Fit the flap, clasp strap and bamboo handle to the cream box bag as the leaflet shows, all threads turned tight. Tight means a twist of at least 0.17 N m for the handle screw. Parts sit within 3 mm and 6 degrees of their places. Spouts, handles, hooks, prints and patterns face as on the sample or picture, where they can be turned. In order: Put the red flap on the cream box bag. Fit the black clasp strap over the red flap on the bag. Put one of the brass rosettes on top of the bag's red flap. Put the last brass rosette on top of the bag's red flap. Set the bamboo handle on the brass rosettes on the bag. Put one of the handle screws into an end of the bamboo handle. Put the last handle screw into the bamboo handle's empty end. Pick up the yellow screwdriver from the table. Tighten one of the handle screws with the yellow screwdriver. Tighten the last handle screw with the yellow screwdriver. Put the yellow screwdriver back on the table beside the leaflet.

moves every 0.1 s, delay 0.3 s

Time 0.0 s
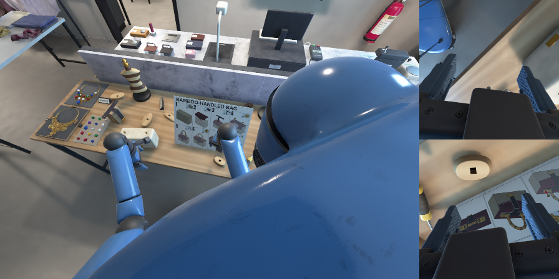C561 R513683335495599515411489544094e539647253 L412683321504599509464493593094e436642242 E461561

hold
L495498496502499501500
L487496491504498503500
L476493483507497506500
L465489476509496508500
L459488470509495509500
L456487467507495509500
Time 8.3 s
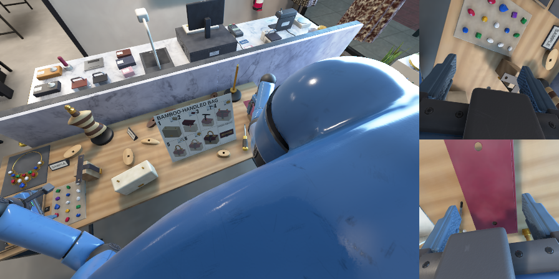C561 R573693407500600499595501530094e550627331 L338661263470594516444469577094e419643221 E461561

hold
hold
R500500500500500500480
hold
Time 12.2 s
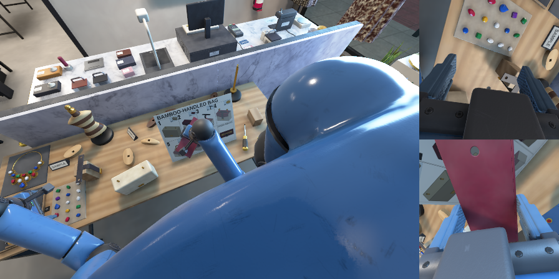C561 R466658334468590530583541463079e536649271 L338661263470594516444469577094e419643222 E461561

R440491486491506503500
R439491487491506501500
R439491489491507500500
R439492490492507498500
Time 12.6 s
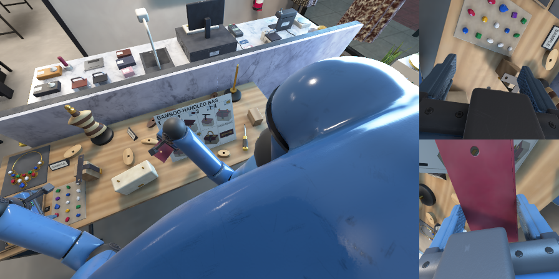C561 R443655328466592521578540452079e519648282 L338661263470594516444469577094e419643222 E461561

R440494490492508497500
R440497490492509496500
R440499490493509495500
R443502488493509494500
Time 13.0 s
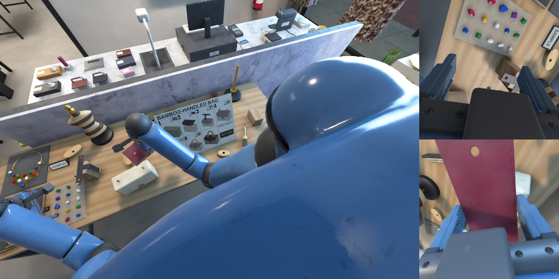C561 R417653324471595513573531439079e496640290 L338661263470594516444469577094e419643222 E461561

R448507487494510492500
R454510487494510492500
R463511487495509492500
R470512488497508492500
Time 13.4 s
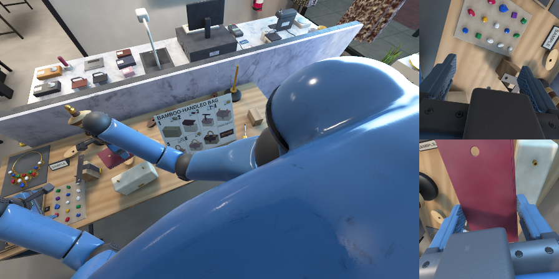C561 R393654319483598506566516426079e474626293 L338661263470594516444469577094e419643222 E461561

R474512489497507493500
R478511489498506494500
R485509491499505495500
R493504495499503498500
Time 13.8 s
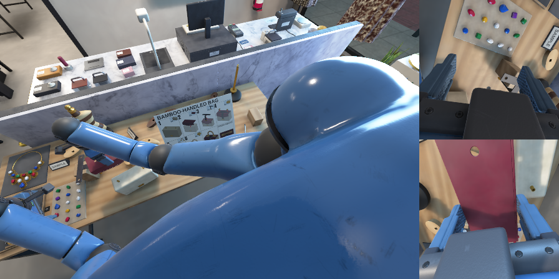C561 R379660314496600501557504418079e459608293 L338661263470594516444469577094e419643222 E461561

hold
hold
hold
hold
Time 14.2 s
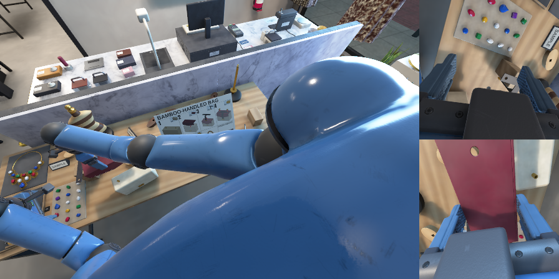C561 R375663312500600500553500415079e453598293 L338661263470594516444469577094e419643222 E461561

R507499494
R516499488
R526501484
R531500482
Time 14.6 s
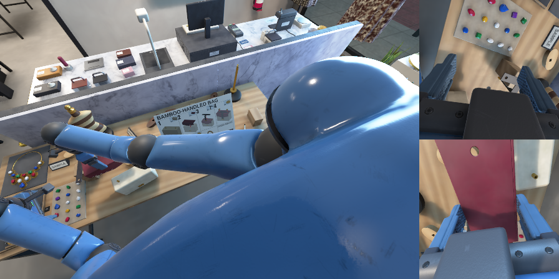C561 R376662311500600500553500415079e454601293 L338661263470594516444469577094e419643222 E461561

R533499481
R533499480500499499500
R532500480
R529503482
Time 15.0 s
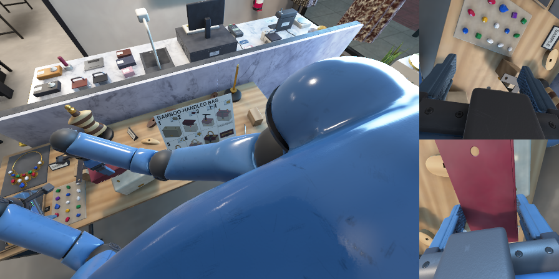C561 R389662303499600500553501415079e466619288 L338661263470594516444469577094e419643222 E461561

R519515488
R508528496
R501533501
R498531504
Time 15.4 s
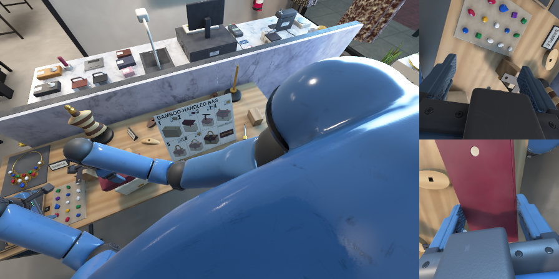C561 R401667296500600500554500416079e476629284 L338661263470594516444469577094e419643222 E461561

R497523506
R496514507
R497505504
hold
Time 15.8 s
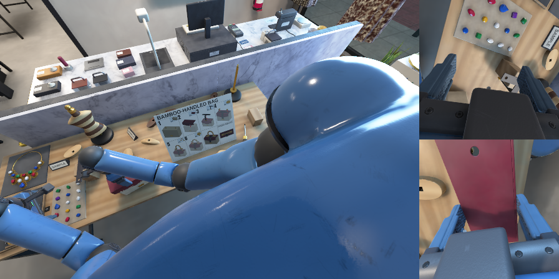C561 R400679298501600500554500416079e478631284 L338661263470594516444469577094e419643222 E461561

R500499500
hold
hold
R501502500
R501504500
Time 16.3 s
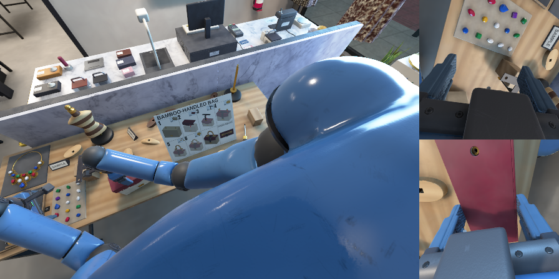C561 R399680299500600500554500416079e477630284 L338661263470594516444469577094e419643222 E461561

R501505500
R500504500
R500504500
R500504500
R500504500
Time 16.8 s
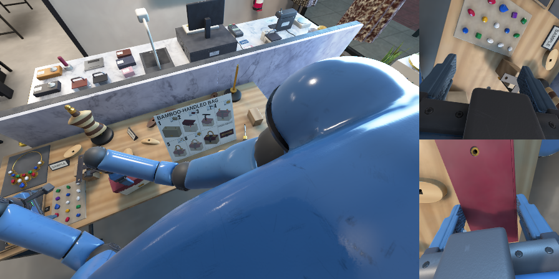C561 R399682299500600500554500416079e478630284 L338661263470594516444469577094e419643222 E461561

R501504500
hold
hold
hold
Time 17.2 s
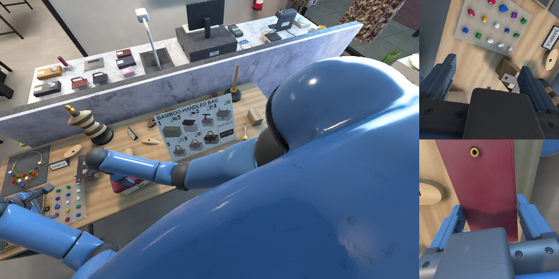C561 R399684299500600500554500416079e478630284 L338661263470594516444469577094e419643222 E461561

R500500500500500500512
hold
hold
hold
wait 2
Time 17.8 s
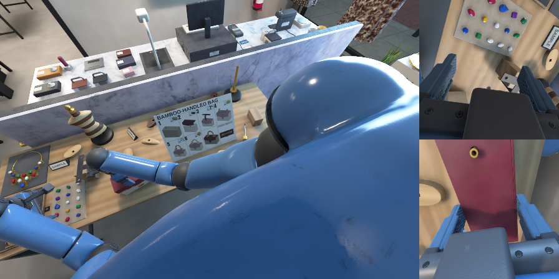C561 R399684299500600500554500416087e478631284 L338661263470594516444469577094e419643222 E461561

R500495500
R500486500
R500481500
R501481499
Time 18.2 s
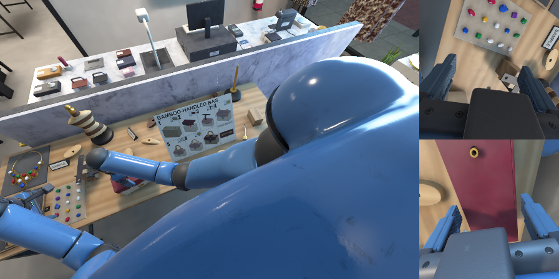C561 R399684299500600500554500416091e478630284 L338661263470594516444469577094e419643222 E461561

R501486499
R500494500
hold
R500500500
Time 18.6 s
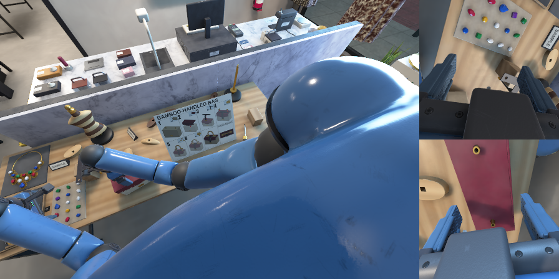C561 R399676299500600500554500416091e477630284 L338661263470594516444469577094e419643222 E461561

hold
R505498501500501502500 L501501505499501500486
R514496504501503507500 L502502514498502499500
R527494507502506511500 L503504525497505499460
R538492511502508514500 L504506536496507500460
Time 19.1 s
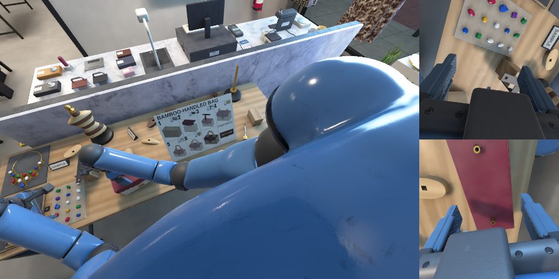C561 R400676299499600500553501415091e478631284 L338661264470594516445469577094e419643222 E461561

R547491514503510515500 L504507545496508500460
R553492516503511514500 L505508550497509500500
R556494517502511511500 L504509552497510500500
R556495518501511506500 L503509552494510500500
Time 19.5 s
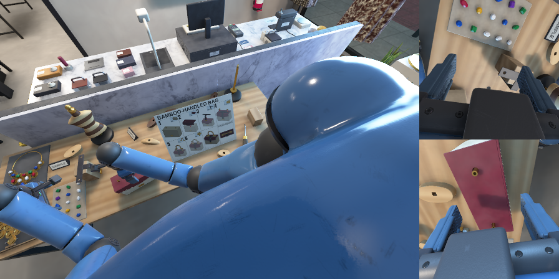C561 R413673303482598504544512411091e500643282 L339663276472595513450474583094e416640230 E461561

R557495518500512502500 L503509549490509501460
R558495518500512500500 L503509544487508502466
R559496518500512498500 L502506536486506502500
R560496518500512497500 L502503525488504502500
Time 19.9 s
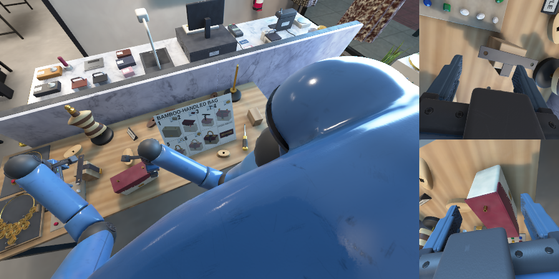C561 R440670311470595511524519405091e524649278 L341668301474596507465484592055e411633243 E461561

R559496517500512497500 L501501515492502502500
R555496516501511497500
R546496513502509498500 L500500500
R532496509502507499500
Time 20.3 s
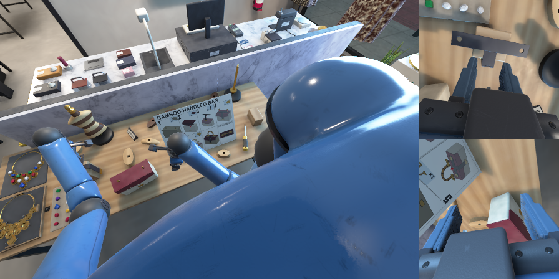C561 R465668318475595516508518402091e539649269 L342670313471595491471500596036e408624256 E461561

R519498506501505499500
R509500504
hold
hold
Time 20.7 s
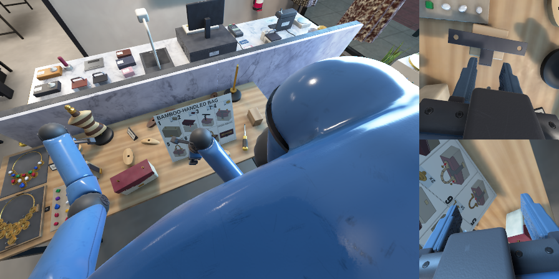C561 R480666323478595520498520402091e544648263 L342670314470595491471500596036e408623257 E461561

hold
L502507499
L503515499
L504523499
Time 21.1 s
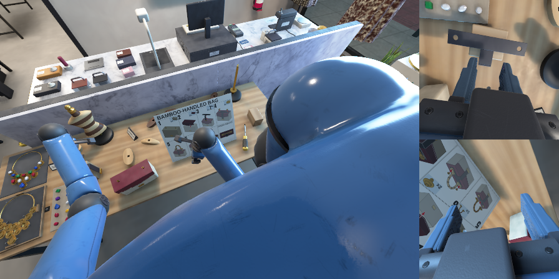C561 R481666323478596520497520402091e545648262 L342671313471595491471500596036e409623256 E461561

L504526499500499500500
L501522499
L498515499
L497510498
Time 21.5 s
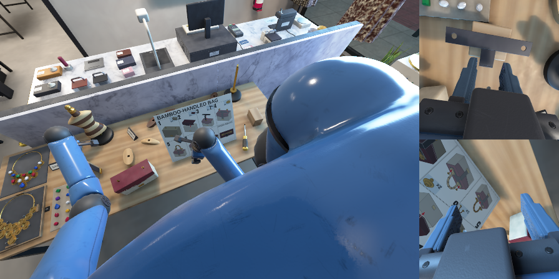C561 R481666323479596520497520402091e545648263 L343678313471595491471500596036e410625256 E461561

L498507498
L499503499
hold
hold
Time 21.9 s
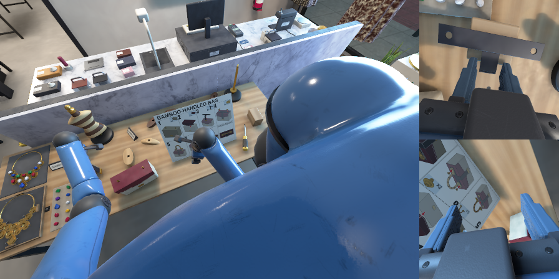C561 R481666323479596520497520402091e545648263 L342685313471595491470500595036e409625255 E461561

L500500500500500500485
hold
hold
hold
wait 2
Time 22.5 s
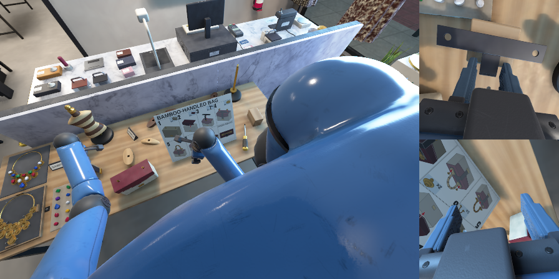C561 R481666323479596520497520402091e545648263 L342685312471595491470500595032e409624256 E461561

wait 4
L502491501
L506483500500501500500
L515482492503508498500
L524486481506515495500
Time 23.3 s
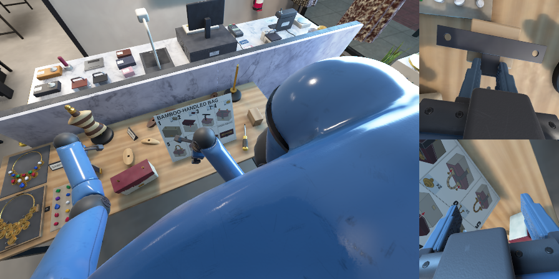C561 R481666323479596520497520402091e545648263 L342685312471595491470500595025e409625256 E461561

L528490468506518495500
L530493458505519496500
R500499499 L530495452504519497500
L529495451502517499500
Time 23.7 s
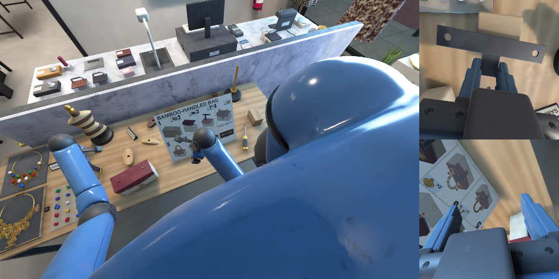C561 R481666323479596520497520402091e545648262 L350678307474597501485495599025e417635243 E461561

L530496452500516500500
L532496454499516500500
L537495458498517501500
L542495464497518502500
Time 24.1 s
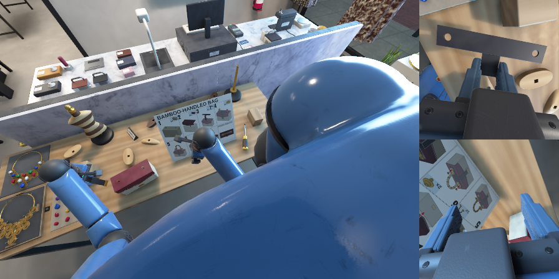C561 R481666323479596520497520402091e545648263 L364675285479597513515490598025e430646225 E461561

L548495479497520502500
L553495498498522502500
L551497518498523502500
L546499532498523502500
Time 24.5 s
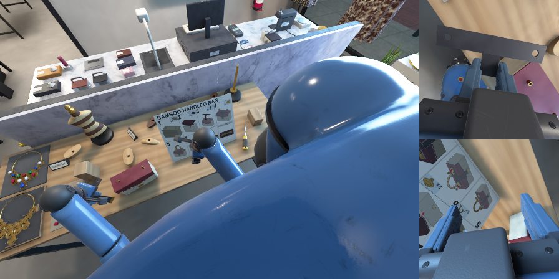C561 R481666323479596520497520402091e545648263 L379673270480597515537493593025e446649210 E461561

L539500539500523503500
L532500539501523503500
L524501532501520503500
L517501523502516502500
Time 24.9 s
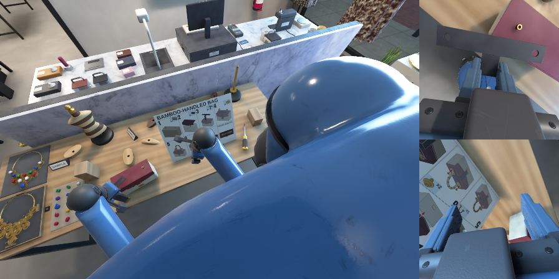C561 R481666323479596520497520402091e544648263 L400672279481596519566498575025e448650206 E461561

L509500512502509501500
hold
L501500501
hold
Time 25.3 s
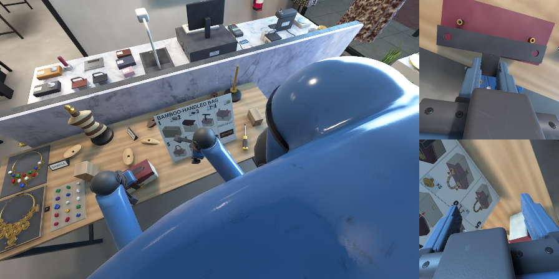C561 R481666323479596520497520402091e545648263 L410673291484595525584500555025e448649209 E461561

hold
L496506502
L493515504
L492516506
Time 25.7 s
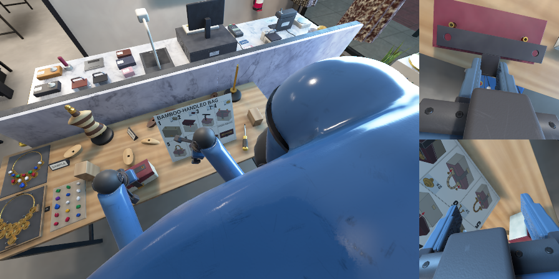C561 R481666323479596520497520402091e545648263 L410673291484595526584500554025e448649209 E461561

L492512507
L495507505500500501500
hold
hold
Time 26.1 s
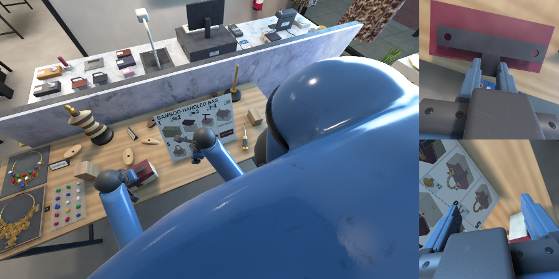C561 R481666323479596520497520402091e545648263 L407679294484595526584500554025e447649210 E461561

hold
hold
L500501500
L500503500
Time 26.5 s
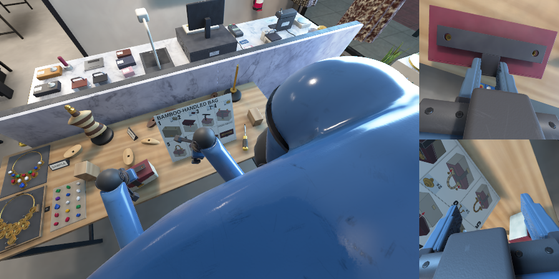C561 R481666323479596520497520402091e545648263 L406680294483595526584501554025e447649210 E461561

L500504500
L500504500
L500504500
L500503500
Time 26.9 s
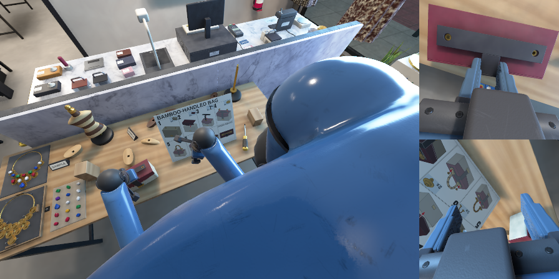C561 R481666323479596520497520402091e545648263 L407681294483595526584501554025e447649210 E461561

hold
L500500500
hold
hold
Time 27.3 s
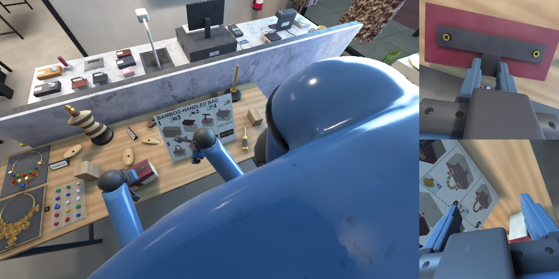C561 R481666323479596520497520402091e545648263 L406682294483595526584501554025e447649209 E461561

L500499500500500500510
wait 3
L501499499
L501491498
L502483497
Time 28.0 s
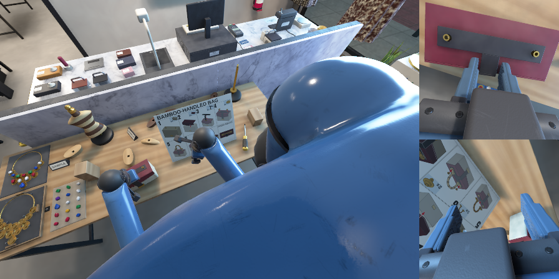C561 R481666323479596520497520402091e545648263 L406682294483595525584501554035e447649209 E461561

L502481496
L503484496
L502491498
hold
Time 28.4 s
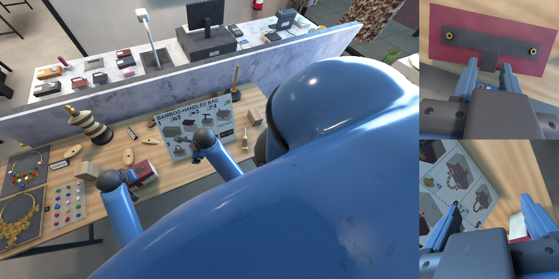C561 R481666323479596520497520402091e545648263 L407676293483595526584501554035e447649210 E461561

hold
R500495510503492499492 L503492504501501498500
R501488522506483498476 L507483508503503497500
R501482536511474496500 L508481509503503498500
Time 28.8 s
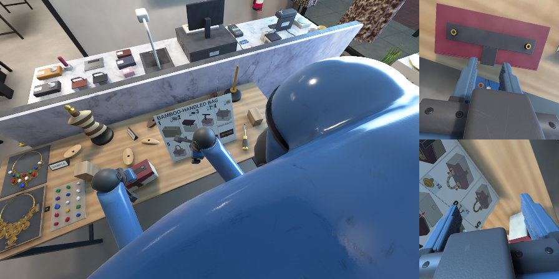C561 R481666323479596520497520402091e545648263 L408674293483595526584501554035e447649210 E461561

R501477546515466493463 L507484508502502498500
R501474552518462490500 L504491505
R502473554520460487475 L501497502500501500500
R503472554521460484500
